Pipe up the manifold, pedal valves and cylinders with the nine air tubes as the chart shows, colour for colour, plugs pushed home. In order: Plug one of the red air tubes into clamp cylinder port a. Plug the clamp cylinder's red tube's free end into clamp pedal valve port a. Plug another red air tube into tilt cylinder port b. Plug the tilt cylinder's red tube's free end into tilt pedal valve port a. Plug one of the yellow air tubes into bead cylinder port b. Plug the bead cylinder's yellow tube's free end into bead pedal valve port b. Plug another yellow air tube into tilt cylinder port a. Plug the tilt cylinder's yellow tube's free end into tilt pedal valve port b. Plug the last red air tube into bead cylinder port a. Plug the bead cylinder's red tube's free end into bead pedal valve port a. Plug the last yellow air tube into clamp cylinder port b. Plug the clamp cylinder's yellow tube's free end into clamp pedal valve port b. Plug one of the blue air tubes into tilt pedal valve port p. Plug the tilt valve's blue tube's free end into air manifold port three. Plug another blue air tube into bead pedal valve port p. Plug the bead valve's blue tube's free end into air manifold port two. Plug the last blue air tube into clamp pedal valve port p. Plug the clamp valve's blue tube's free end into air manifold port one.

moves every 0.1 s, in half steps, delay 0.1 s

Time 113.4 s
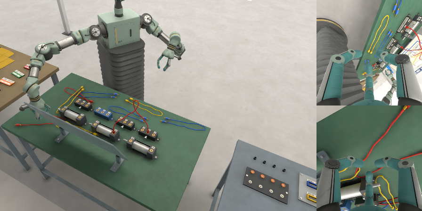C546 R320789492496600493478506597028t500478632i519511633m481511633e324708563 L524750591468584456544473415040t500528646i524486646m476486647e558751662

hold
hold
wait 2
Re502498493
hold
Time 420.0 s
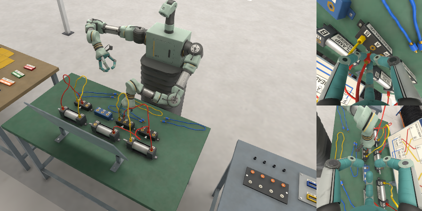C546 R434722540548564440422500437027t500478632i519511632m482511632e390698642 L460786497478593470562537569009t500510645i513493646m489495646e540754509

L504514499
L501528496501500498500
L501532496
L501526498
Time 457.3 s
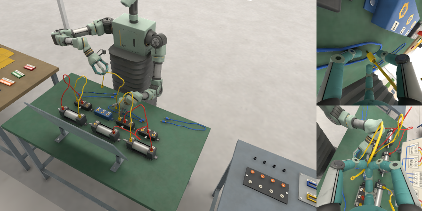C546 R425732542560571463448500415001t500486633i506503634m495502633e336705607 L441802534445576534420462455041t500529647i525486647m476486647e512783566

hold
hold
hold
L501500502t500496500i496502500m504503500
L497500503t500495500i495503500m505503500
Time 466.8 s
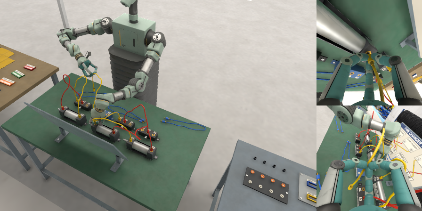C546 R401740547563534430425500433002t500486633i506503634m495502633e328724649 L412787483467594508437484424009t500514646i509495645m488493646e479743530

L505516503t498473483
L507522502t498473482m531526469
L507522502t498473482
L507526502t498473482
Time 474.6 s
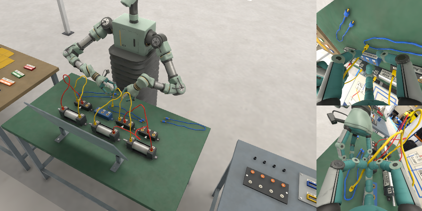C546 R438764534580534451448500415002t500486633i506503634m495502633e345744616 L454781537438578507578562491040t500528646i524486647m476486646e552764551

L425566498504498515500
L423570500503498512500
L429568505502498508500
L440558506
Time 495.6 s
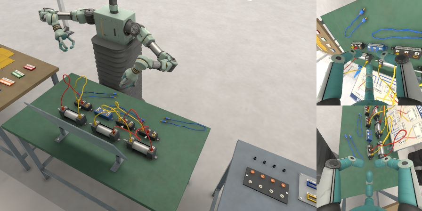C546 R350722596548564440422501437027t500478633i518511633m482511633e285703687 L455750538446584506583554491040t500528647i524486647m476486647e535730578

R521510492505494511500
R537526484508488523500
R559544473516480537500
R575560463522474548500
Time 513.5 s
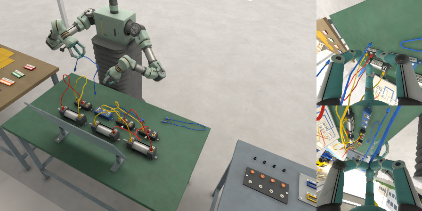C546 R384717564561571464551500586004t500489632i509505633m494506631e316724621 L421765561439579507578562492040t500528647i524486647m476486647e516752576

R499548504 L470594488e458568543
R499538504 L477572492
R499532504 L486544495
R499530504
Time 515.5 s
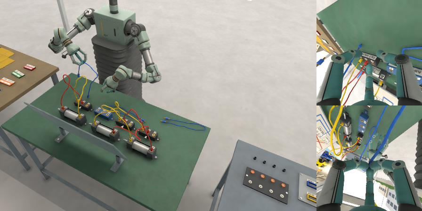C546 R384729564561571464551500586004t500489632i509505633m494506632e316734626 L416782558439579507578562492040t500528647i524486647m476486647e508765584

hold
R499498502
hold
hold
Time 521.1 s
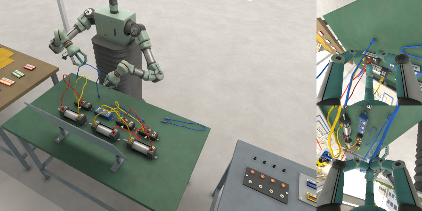C546 R384731564561571464551500586004t500489632i509505633m494506632e317736627 L419774562439579506578562492040t500528647i524486647m476486647e512760582

hold
hold
hold
hold
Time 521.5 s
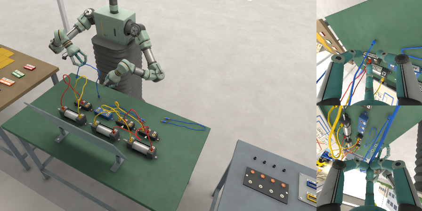C546 R384731564561571464551500586004t500489632i509505633m494506632e317736627 L420773564439579507578562492040t500528647i524486647m476486647e514759582

R510496514 L502516501
R519496524 L504534499
R527496532 L506546498e495532533
R528496534 L506544498
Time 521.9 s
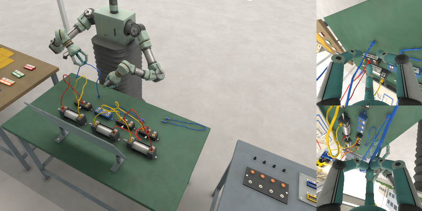C546 R385731565561571464552500586004t500489632i509505633m494506632e317736627 L420775564439579507578562492040t500528647i524486647m476486647e514760583

R521496525 L504530499
hold
hold
R501498504
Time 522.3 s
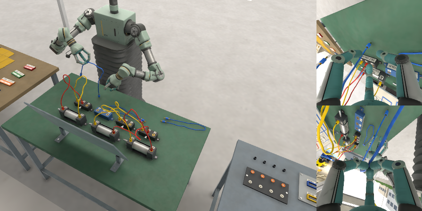C546 R389731569561571464552500586004t500489632i509505633m494506632e317737627 L421781563439579507578562492040t500528647i524486647m476486647e514764588

hold
hold
hold
hold
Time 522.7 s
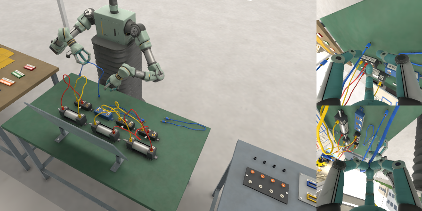C546 R389731569561571464551500586004t500489632i509505633m494506632e318737627 L421782563439579507578562492040t500528647i524486647m476486647e514764588

hold
hold
hold
hold
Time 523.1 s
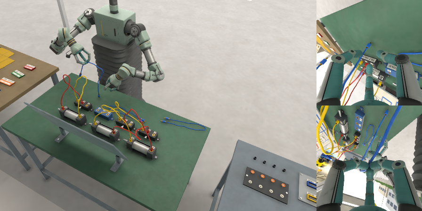C546 R389731569561571464551500586004t500489632i509505633m494506632e318737627 L421782563439579507578562492040t500528647i524486647m476486647e514764588

hold
hold
hold
hold
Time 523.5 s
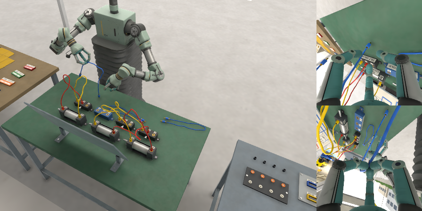C546 R389731569561571464551500586004t500489632i509505633m494506632e318737627 L421781563439579507578562492040t500528647i524486647m476486647e514764588

hold
hold
L482516501501500502500
L463536500502500501500
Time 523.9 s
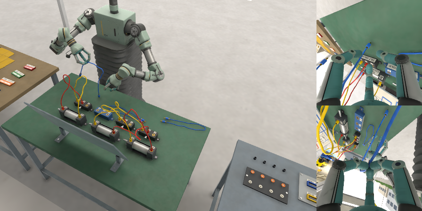C546 R389731569561571464551500586004t500489632i509505633m494506632e318737627 L421781563439579507578562492040t500528647i524486647m476486647e514764588

L442558500505500503500
L432570500505500503500e423552521
L430572503504500501500e421552528
Re506504498 L435570506e426548531
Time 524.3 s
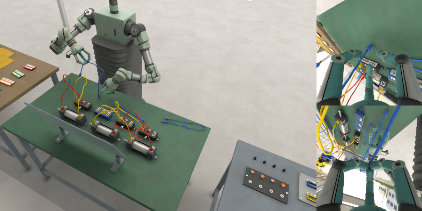C546 R389731569561571464551500586004t500489632i509505633m494506632e318737627 L413789562438578508577563493040t500528647i524486647m476486647e506770590

L446560509e437538528
L457550508500500500500
L471534508
hold
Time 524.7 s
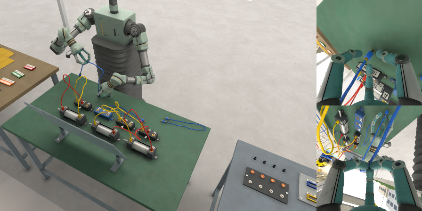C546 R389731569561571464551500586004t500489632i509505633m494506632e318738627 L404800563438578510577563494040t500528647i524486647m476486647e496777594

hold
hold
hold
hold
Lt500494500i496502500m505503500
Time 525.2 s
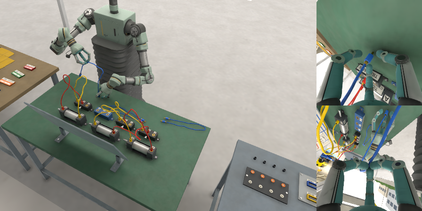C546 R389731569561571464551500586004t500489632i509505633m494506632e318738627 L402802563438578510577563494040t500528647i524486647m476486647e494778596

hold
Lt500494500i496502500m505503500
Lt500494500i496502500m505503500
Lt500494500i496502500m505503500
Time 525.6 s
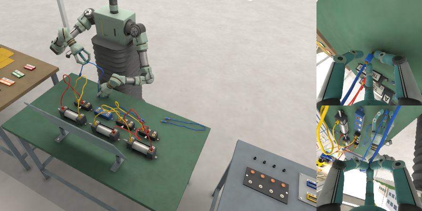C546 R389731569561571464551500586004t500489632i509505633m494506632e318738627 L402802563438578510577563494030t500522647i521488647m480489647e494778596

Lt500494500i496502500m505503500
Lt500494500i496503500m505503500
Lt500494500i496503500m505503500
Lt500494500i495503500m506503500
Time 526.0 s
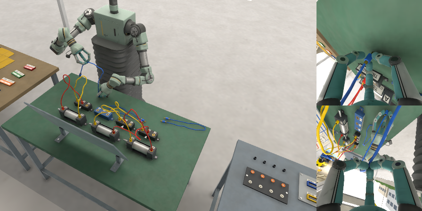C546 R389731569561571464551500586004t500489632i509505633m494506632e318738627 L402802563438578510577563494019t500516647i517490647m485492647e494778596

Li499500499m501501499
Lt500490494i486507492m515508491
Lt500481487i474515481m527515479
Lt500475481i466519472m534519470
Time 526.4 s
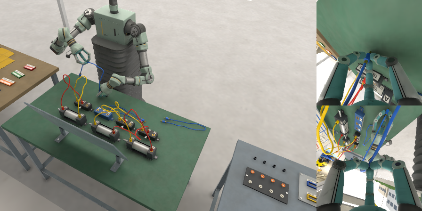C546 R389731569561571464551500586004t500489632i509505633m494506632e318738627 L402802563438578510577563494013t500511648i516491647m487493648e494778596

Lt500476483
Lt500478485m533517473
hold
hold
R479494508492508494500 L501470502
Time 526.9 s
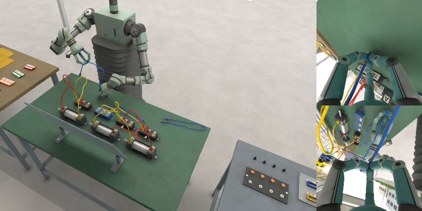C546 R389731569561571464551500586004t500489632i509505633m494506632e318738627 L402802563438578510577563494008t500508645i514493645m489495646e494778596

R458492512486518485500 L499440498
R431490515476526473500 L491406482498498494500e487456425
R418488519472530466500 L477392461498494486500i466516473e463438396
R410486519469532463500 L456412423497488474500e425424380
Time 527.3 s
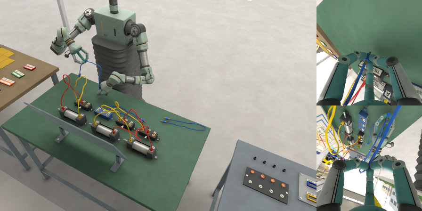C546 R384730570562564455557501582004t500489632i509505633m494506632e316743633 L402795562438578509578563494008t500508645i514493645m489495646e494775591

R410488519469532463500 L440446388496482464500e391418383
R421490516473528468500 L432478374495480460500
R439492513479522475500 L434494375494480462500m533516472
R463494510 L447500398493484469500
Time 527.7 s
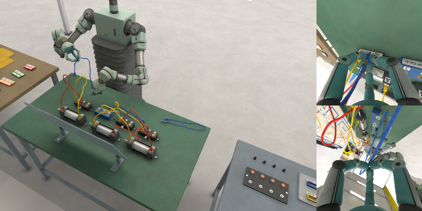C546 R371728572564543436571501571004t500489632i509505633m494506632e316758649 L394785547451587504587549500008t500508645i514493645m489495646e481763573

R483494507492506492500 L462500423494488477500
L479498454496492485500
L490498478
R502498501500500500500 Li465516473m534515473
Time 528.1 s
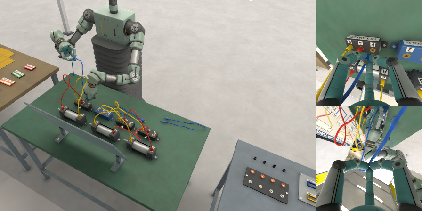C546 R365727572563535430574500567004t500489632i509505633m494506632e317762655 L388786534464593499593536505008t500508645i514493645m489494646e467755565

hold
L502498501498498501500
hold
hold
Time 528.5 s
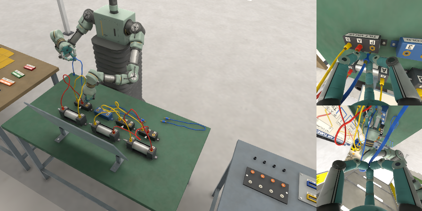C546 R366727572563534430574500567004t500489632i509505633m494506632e318762655 L387786532466594498594534506008t500507645i514493646m490494646e465754565

hold
L501496502t500479486i464516472m534515472
hold
R505496503
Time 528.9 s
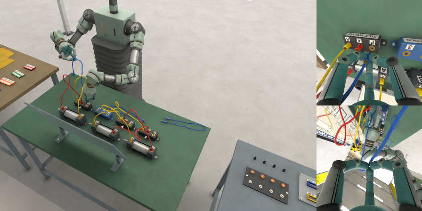C546 R365727572563534430574500567004t500489632i509505633m494506632e318762655 L387786532466594497594534506008t500507645i514493646m490494646e466754565

hold
R507496502
Lt501480487
hold
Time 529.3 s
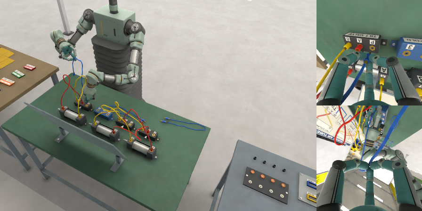C546 R366727572563534430574500567004t500489632i509505633m494506632e318762655 L387786532466594497594534506008t500507645i514492646m489494646e466754565

hold
hold
hold
hold
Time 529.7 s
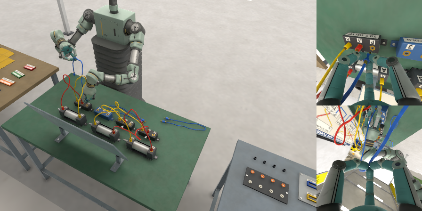C546 R366727572563534430574500567004t500489632i509505633m494506632e318762654 L387786532466594497594534506008t500508645i514492646m489494646e466754565

L501514502
L500528500499500498500
R501498502 L500534500t501481487i464515472m535514471e486518516
L502528499
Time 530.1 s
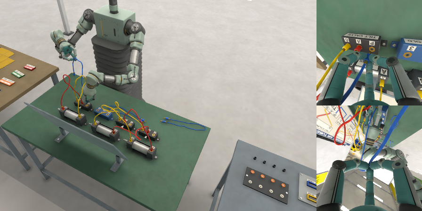C546 R366727572563534430574500567004t500489632i509505633m494506632e318762654 L386788532466594497594534506008t500508645i514492646m489494646e465755566

L501520502
L501514502
L501512504t501481488
L502512501
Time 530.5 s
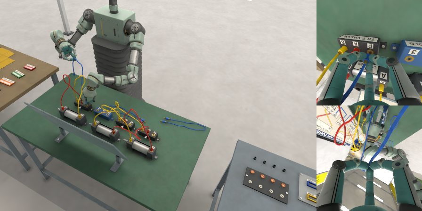C546 R366727572563534430574500567004t500489632i509505633m494506632e318762655 L386793532467594497594534506008t500507644i514492646m490494646e464757568

L502508501
hold
hold
Lt501482489
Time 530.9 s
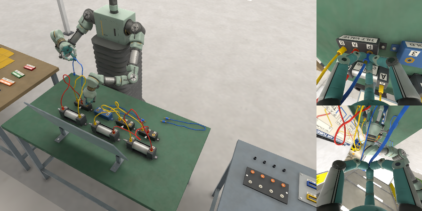C546 R366727573563534430574500567004t500489632i509505633m494506632e318762655 L386793532466594497594534506008t500507644i514492646m490494646e464758568

L502504501
L502510501
L503518503
L503522503
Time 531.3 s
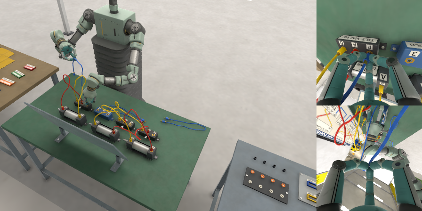C546 R366727573563534430574500567004t500489632i509505633m494506632e318762655 L386794532466594497594534506008t500507645i514492646m490494646e464758568

L505524503
L505526503
L505530503
L504532501t501483490m535514472
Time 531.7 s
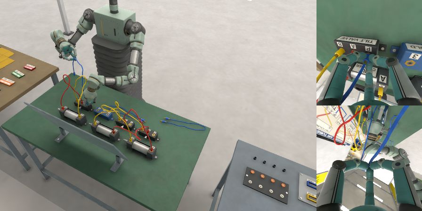C546 R366727573563534430574500567004t500489632i509505633m494506632e318762655 L387796532466594497594534506008t500507644i514492645m490494646e465759569

L505530503t500478484i468519474m532519473
hold
hold
Lt500484489i468515476m530513476
